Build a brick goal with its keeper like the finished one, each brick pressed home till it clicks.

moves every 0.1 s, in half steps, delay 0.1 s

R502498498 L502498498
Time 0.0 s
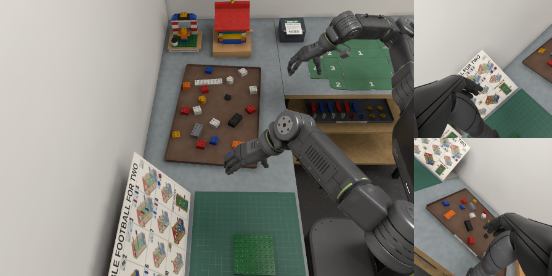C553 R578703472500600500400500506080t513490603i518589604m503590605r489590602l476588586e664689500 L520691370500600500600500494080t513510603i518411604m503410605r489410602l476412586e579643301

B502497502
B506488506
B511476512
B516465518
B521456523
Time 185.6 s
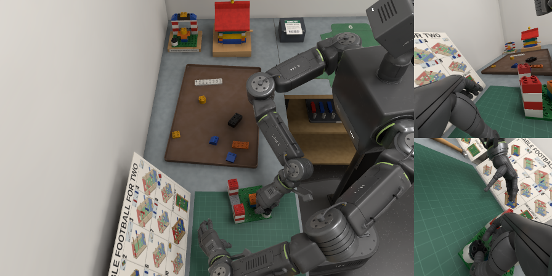C553 R540764372499600501408500460011t514522590i515554592m505537562r492533555l482533550e538702451 L499757349520581555566530431080t513510603i518411604m503410605r489410602l476412586e566692322

R501502504t500503500i500495500
R501502504t500504500i500495500
Rt500504500i500495500
R501502506t500504500i500495500
Rt500503500i500495500
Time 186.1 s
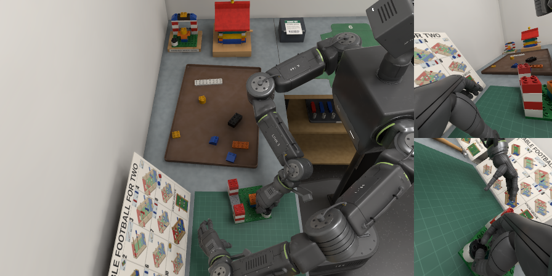C553 R540764372499600501408500460003t514527590i515547591m505537562r492533555l482533550e538702451 L499757349520581555566530431080t513510603i518411604m503410605r489410602l476412586e566692322

R503504505t500503500i500496500
R503514503t500504500e503516503
R502522502t500504500e507528503
R502530502t500504501i500500501e509536504
R500530502e509534504
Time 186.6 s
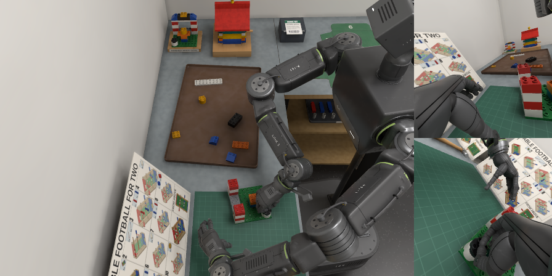C553 R540766372499600501408499460000t514532589i516542590m506537562r492533555l482533550e539705452 L500757349520581555566530431080t513510603i518411604m503410605r489410602l476412586e566692322

Re507526503
Rt501502502
hold
R498522502
R498488502e492466493
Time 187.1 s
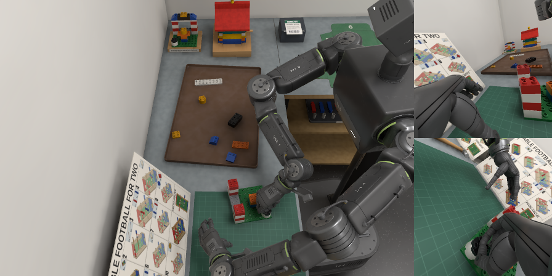C553 R540766372499600500408499460000t514533588i516543590m505537562r492533555l482533550e539706453 L500757350520581555566530431080t513510603i518411604m503410605r489410602l476412586e566692323

R498454502t501498502i500501501e486430491
R498448500t501502500i501497499m500500499r500501499l500500498e488432490
Rt501506497i501493496m500500497r500500497l501500498e493460497
R505484505t501507497
R503494503m500500497r500500498l501500498
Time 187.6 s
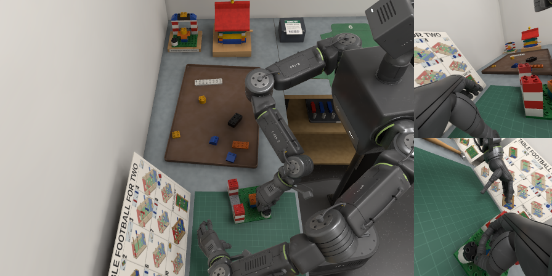C553 R540760372499600501408500460000t515533590i518541591m506537560r492534553l482533549e537697451 L499757349520581555566530431080t513510603i518411604m503410605r489410602l476412586e566692322

Rt501506497m500500497r500500498l501500498
Rt501506497i499495497r500500498
Rm500500497r500500498l500500498
Rt500502499i498499499r500500498l500500498
R502498502t501501499i499499499m500500498r499501498
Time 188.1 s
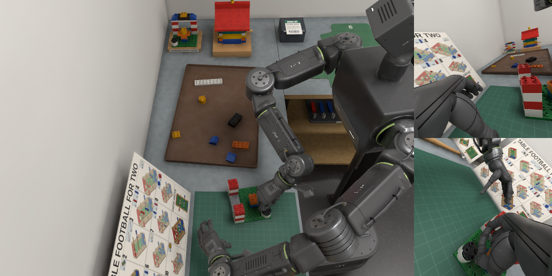C553 R540759372499600501408500460000t514534590i517541591m506537556r492533551l483533546e537696451 L499757349520581555566530431080t513510603i518411604m503410605r489410602l476412586e566692322

Rt501501499r499501499l500501499
R502500500m500500501r499501500
Rr500501501l500501501
hold
Rm500500501
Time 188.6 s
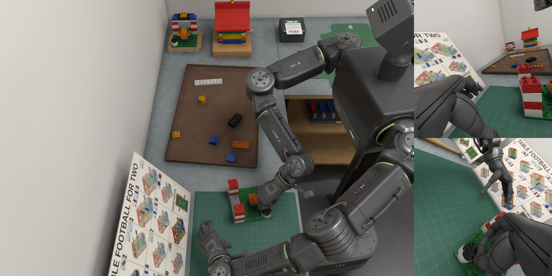C553 R540759372499600501408500460000t514533590i516542591m506537556r492535550l482534546e537697451 L499757349520581555566530431080t513510603i518411604m503410605r489410602l476412586e566692322

R498498521500494500500t500499500i500501500m500500501r500500501
R492496551500486500500t499491502i499511502m500499503r500500502l500500501e484510561
R485494581498474500500t498482501i497522501m500499503r500499504l500500502
R480492598498466500500t498480500i497523500m500499503r500499504l500500502
R480492607500460500500t499486499m500501504
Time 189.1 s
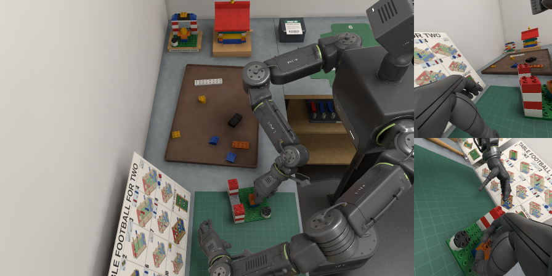C553 R538759381499600501413499451012t513521591i514557592m506536559r492534553l482534547e535697460 L499757349520581555566530431080t513510603i518411604m503410605r489410602l476412586e566692322

R480494609500456500500t500493499r500500502l500500501
R480496609502456498500e503464640
R478496607500456498500t501500500e515458636
R478500609500456498500l501499502e526458630
R480504609500456498500e534458620
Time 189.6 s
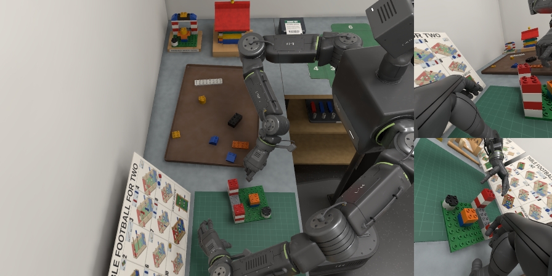C553 R533758405499600500434499425028t513511590i513568591m506537563r492534556l482534549e534691490 L499757349520581555566530431080t513510603i518411604m503410605r489410602l476412586e566692322

R480510609502456498500l500499501
R480512607502456500500
R480514607502456500500
R480518607500456498500e540454565
R477518603500458498500e535462550
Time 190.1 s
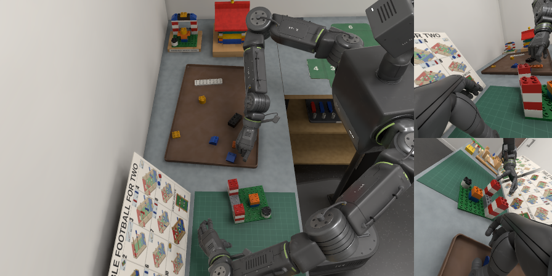C553 R528760429499600500464500407028t513512590i513568591m506537563r492534556l482533550e542681514 L499757349520581555566530431080t513510603i518411604m503410605r489410602l476412586e566692322

R476518599500460500500e538490551
R479514584500470500500e540516555
R487512566500482500500e539538551
R495508544e531532538
R499504525
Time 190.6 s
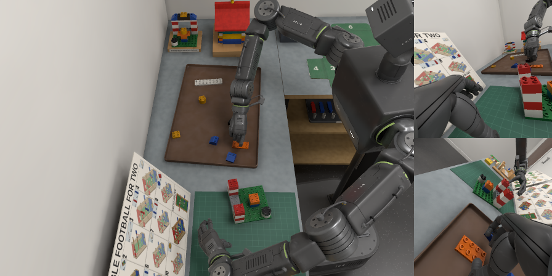C553 R523764449500600500486500401028t513512590i513568591m506537563r492534556l482533550e553682529 L499757349520581555566530431080t513510603i518411604m503410605r489410602l476412586e566692322

hold
hold
hold
hold
hold
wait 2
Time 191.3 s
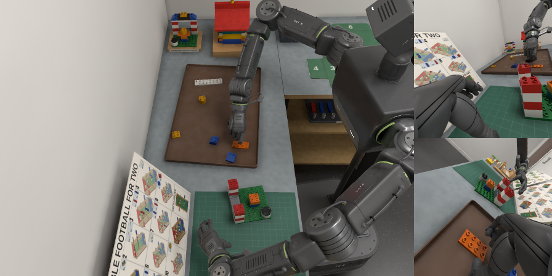C553 R523764450500600500486500401028t513512590i513568591m506537563r492534556l482533550e554683530 L499757349520581555566530431080t513510603i518411604m503410605r489410602l476412586e566692322

hold
R501520485e489524488 Le497502505
R499542476e479536476
R499548476
R501540485
R503528493
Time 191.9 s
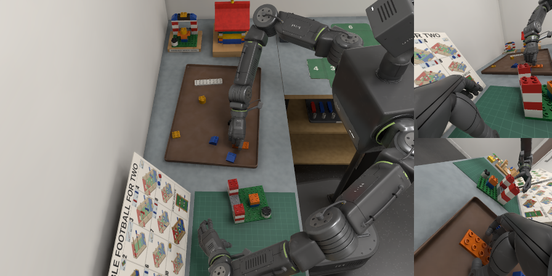C553 R523772446500600500486500401028t513512590i513568591m506537563r492534556l482533550e550688526 L499757349520581555566530431080t513510603i518411604m503410605r489410602l476412586e566692323

R502516500
R502508500
hold
Ri500499500
hold
hold
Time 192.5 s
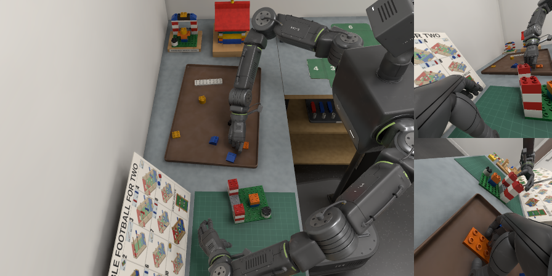C553 R523774446500600500486500401028t514512590i513567591m506537563r492534556l482533550e550689525 L499757349520581555566530431080t513510603i518411604m503410605r489410602l476412586e566692323

Rt500505500i500495501
hold
hold
Ri500495500
Rt500501500
R503502503i500495500
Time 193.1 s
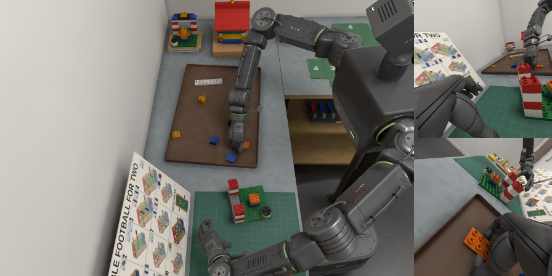C553 R523774446500600500486500401020t513517590i514561591m506537563r492534556l482533550e550689525 L499757349520581555566530431080t513510603i518411604m503410605r489410602l476412586e566692323

Rt500496500i501495500
hold
Rt500503500i500499500
Rt501511498i501494498m500500498r500500498l501500498
Rt502517496i502489495m500500497
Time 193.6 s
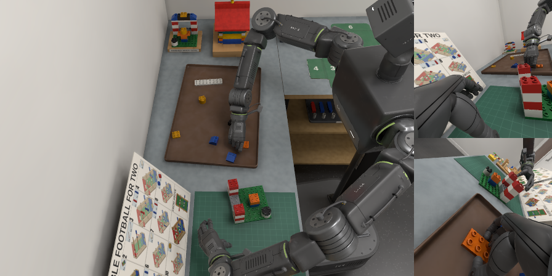C553 R523774446500600500486500401019t513516590i514557591m506537563r492534556l482533550e550689525 L499757349520581555566530431080t513510603i518411604m503410605r489410602l476412586e566692323

Rt502516495i503486493r500500497
Rt502517495i503484493m500500497l501500498
Rm500500497r500500498
R504496499r500500498l500500498
R504490499500498500500t501516494m500500497r500500498l500500498
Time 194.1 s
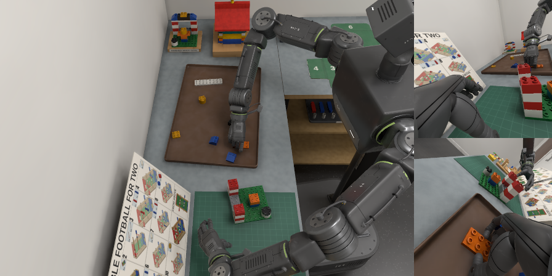C553 R523774446500600500486500401016t514518591i516558592m506537557r492534552l483533547e550689525 L499757349520581555566530431080t513510603i518411604m503410605r489410602l476412586e566692323

R502474500
R502452500m500500498r500500498l500500498
R502448500m500500498r500500498
R504464499
hold
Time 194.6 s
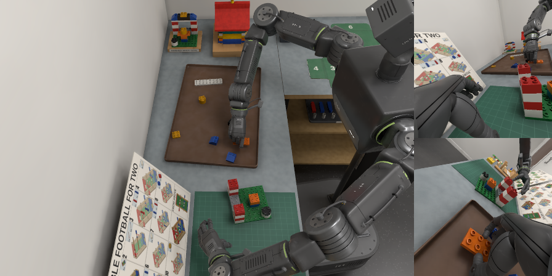C553 R523766446500600500487500401016t514519591i517558592m506537554r492533549l482533544e551686527 L499757349520581555566530431080t513510603i518411604m503410605r489410602l476412586e566692323

Rm500501498r500501499l500501499
hold
hold
R505486476500510500500e492496491
R508472453500522500500r499501499l500501500e482496481
R509462435500532500500e476496472 Le497506503
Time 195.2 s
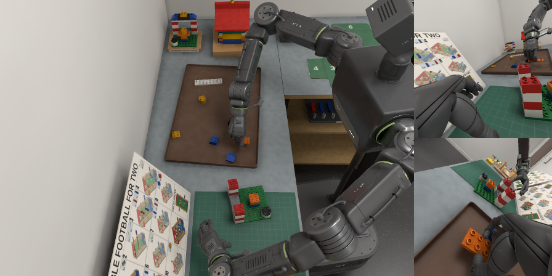C553 R523765445500600500486500401016t514519591i517558592m506538552r492534548l482534543e551686527 L499757349520581555566530431080t513510603i518411604m503410605r489410602l476412586e566692323

R510462430500538500500
R510462432500542500500
R510462432498544500500
R510462432498546502500
R510464430498546502500
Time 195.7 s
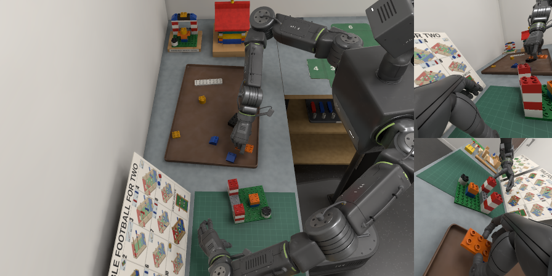C553 R525756429501600501456501410016t514519591i517558592m506538552r491535548l482535543e545688518 L499757349520581555566530431080t513510603i518411604m503410605r489410602l476412586e566692322

R510468430498546500500
R511472428498544500500
R511480428498544500500e461510414
R511486426498544500500e462500400
R510492424500544500500t503516493r500501499l500500499e466496389
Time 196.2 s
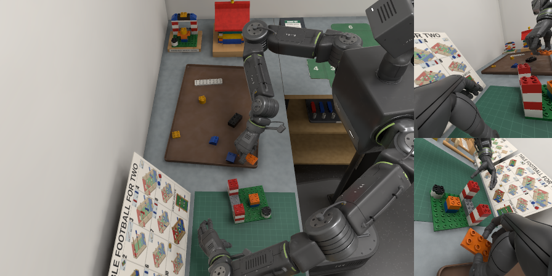C553 R526751414500600500430500428016t514519591i517558592m506538552r491535548l482535543e538691505 L499757349520581555566530431080t513510603i518411604m503410605r489410602l476412586e566692322

R512496424500542500500e471482383
R513502426500542502500e478472378
R511506426500544502500e485462374
R511510426500544502500e497464372
R511514428500544500500e507468372
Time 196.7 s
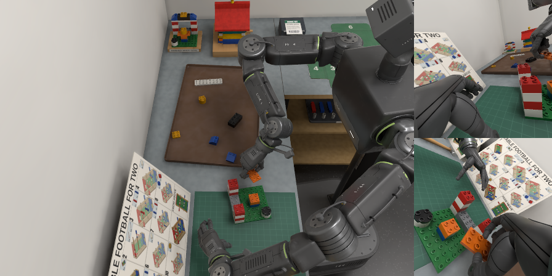C553 R529751396500600500409501459016t516519591i517558592m506538552r491536547l482535542e532685473 L499757349520581555566530431080t513510603i518411604m503410605r489410602l476412586e566692322

R511522434498540500500e514494384
R508532443498536502500e517514406
R507542464498524502500e514532440
R504540481e509540467
R501526496
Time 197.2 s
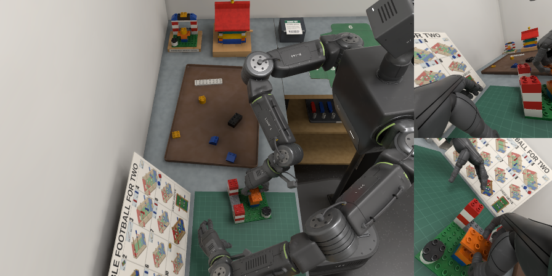C553 R530757383500600500401500483016t516519591i517558592m506538552r491536547l482535542e535685456 L499757349520581555566530431080t513510603i518411604m503410605r489410602l476412586e566692322

R500512502500500500500
hold
R502500502
hold
hold
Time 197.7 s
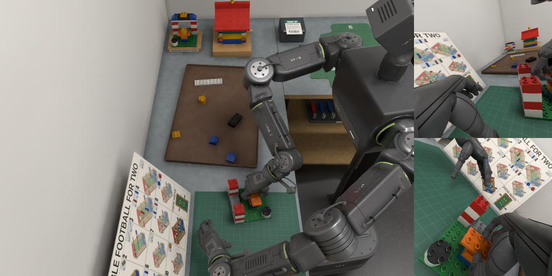C553 R530760382500600500401500485016t516519591i517558592m506538552r491536547l482535542e535689455 L499757349520581555566530431080t513510603i518411604m503410605r489410602l476412586e566692322

R501504506496502499500
R500510508492502500500
R500512508
R501508506
R502504502
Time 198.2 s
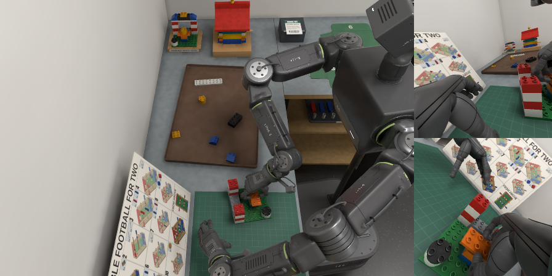C553 R530762383500600497401500486016t516519591i517558592m506538552r491536547l482535542e535690456 L499757349520581555566530431080t513510603i518411604m503410605r489410602l476412586e566692322

R502504502
hold
hold
Ri501483491
R502504502
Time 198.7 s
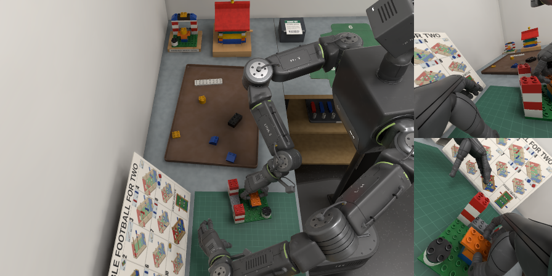C553 R530762383500600497401500486016t516519591i516558592m506538552r491536547l482535542e535691456 L499757349520581555566530431080t513510603i518411604m503410605r489410602l476412586e566692323

R502510502t501517493
R503516503e502520500
R505520503i503482491e502526502
R505518503t501516495i503483492
R504518501
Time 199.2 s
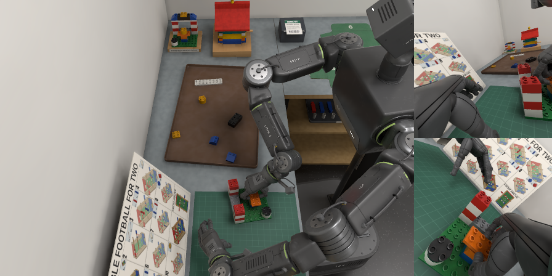C553 R530764383500600497401499485015t515520589i516558591m506538552r491536547l482535542e535693457 L500757349520581555566530431080t513510603i518411604m503410605r489410602l476412586e566692322

hold
hold
hold
R500506502t500508499i500491498
R500498502t500499500i500499500
R500492500i500500501
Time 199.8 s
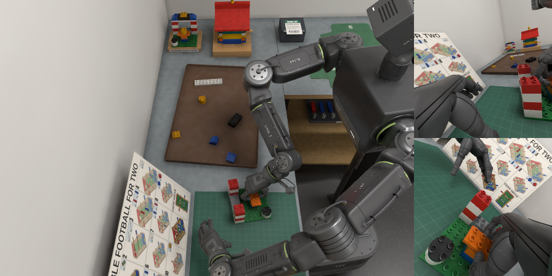C553 R530764383500600496401499486015t515520589i517558590m506538552r491536547l482535542e535693457 L500757349520581555566530431080t513510603i518411604m503410605r489410602l476412586e566692323

R502486500t500498500i500501500
R502474500e499480496
R502468502e499468494
R502474502i500501500m500499502r500499501l500500501
Rt499499501i498502501m500499504r500499503l501498502
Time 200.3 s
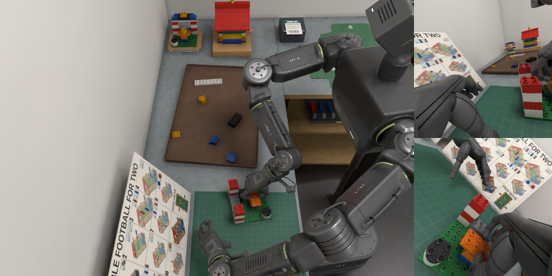C553 R530760383500600497401500485018t515518589i517560590m506538552r491536547l482535542e535690457 L499757349520581555566530431080t513510603i518411604m503410605r489410602l476412586e566692322

Rm500500505l500499503
Ri498501501m500500505r500499506l501498504
Ri498501500m500500505l500499505
Rt499499500m500499504r500500503
Rm500499503r500500502
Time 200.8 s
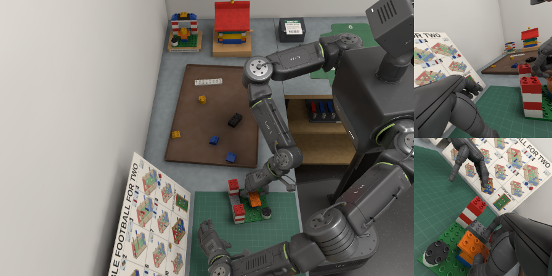C553 R530759383500600497401500485020t514517590i515562591m506537559r492534553l482532547e535689456 L499757349520581555566530431080t513510603i518411604m503410605r489410602l476412586e566692322

Rr500500502
R501500504l501501501
hold
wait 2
Rt500502500i500498500
Rt501505500i501495500
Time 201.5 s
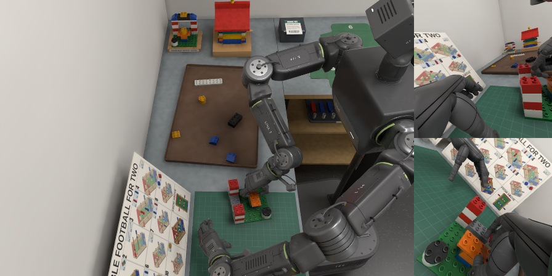C553 R530759383500600497401500485020t513516590i514562591m506536562r492534555l482533550e535689457 L499757349520581555566530431080t513510603i518411604m503410605r489410602l476412586e566692322

R502500502
R502502502i501495500
Rt500502500i500495500
R500502502
Rt500502500i500496500
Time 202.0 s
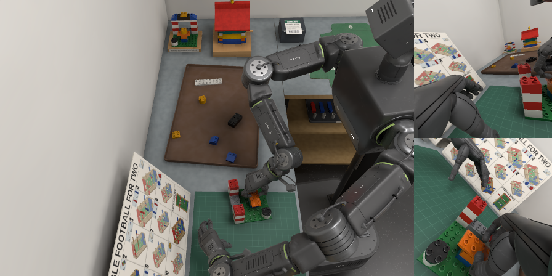C553 R530759383500600497401500485011t514522590i515554591m506536562r492534555l482533550e535689457 L499757349520581555566530431080t513510603i518411604m503410605r489410602l476412586e566692322

R502502502t500503500i500496500
R502502502t500503500i500496500
R502502502t500504500i500495500
Ri500495500
R502504502t500503500i500495500
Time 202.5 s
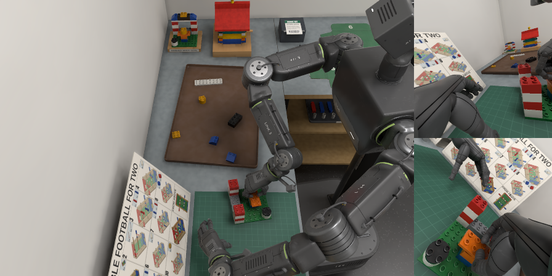C553 R530760383500600497401500485003t514526590i515548592m506536562r492534555l482533550e535689456 L499757349520581555566530431080t513510603i518411604m503410605r489410602l476412586e566692322

R502512502t500503500i500495500
R502520502t500503500i500496500e502528502
R502526502t500503501e502528502
R502530502t499503501i500498500
Rt499503501
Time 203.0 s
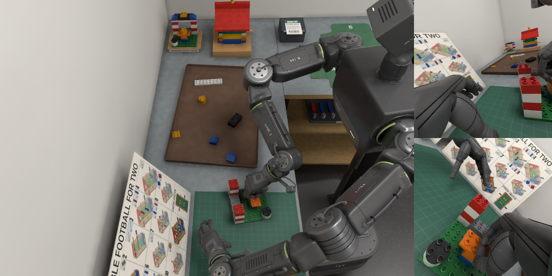C553 R530761382500600496401499486000t515530589i516544591m506536562r492534555l482533550e535692457 L500757349520581555566530431080t513510603i518411604m503410605r489410602l476412586e566692322

hold
hold
R496518501
R498484500e499480496
R498450500t499496503i500502501e497446497
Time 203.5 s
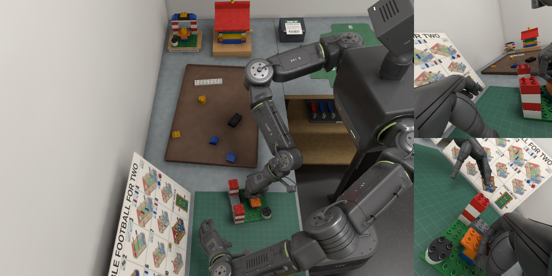C553 R531762383500600496401499485000t516532587i516542590m506536562r492534555l482533550e535692457 L500757350520581555566530431080t513510603i518411604m503410605r489410602l476412586e565692323

R498444500t499500501i500498499r500500499e498446498
R505460503t500504498i501494497m500500498r500500497l500500498e498464500
Rt501507497i501493497m500500497
hold
Rt501506497m500500497r500500498l501500498
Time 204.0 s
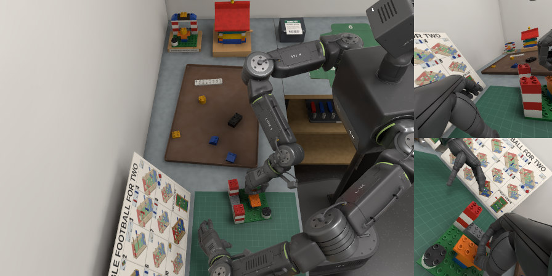C553 R530754382500600497401499485000t515532589i517540590m506536560r492534553l482533548e535685456 L500757349520581555566530431080t513510603i518411604m503410605r489410602l476412586e566692322

Rt501507497m500500497r500500498
Rt501505499i499498499r500500498l501500498
R500480508500506500500t501502499i499499499l500500499e502480498
R496450517500514500500t499492502i498509501m500500502r500500501l500500501e502442502
R484436542500522500500t498483502i498521502m500500505l500500503e505410513
